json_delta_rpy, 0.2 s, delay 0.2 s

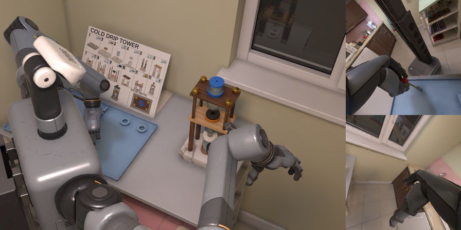R 542 -223 1335, 0 0 -100, 100 0 0, 96, tips 17 -13 122, 29 106 123, 6 107 125, -18 107 121. L 219 428 919, 1 -1 -100, 33 94 0, 12, tips 17 -32 123, 25 -61 125, 6 -60 125, -13 -40 62. Base. Camera -14 -780 2315, 30 62 -72, 91 -40 3

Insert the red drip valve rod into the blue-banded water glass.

{"left": {"position": {"x": 6.7, "y": -1.8, "z": 23.4}, "rotation": {"roll": 0.1, "pitch": 0.0, "yaw": 0.8}, "grip": 0.00, "ring": {"ring_x": 0.0, "ring_y": 0.0, "ring_z": -1.6}}}
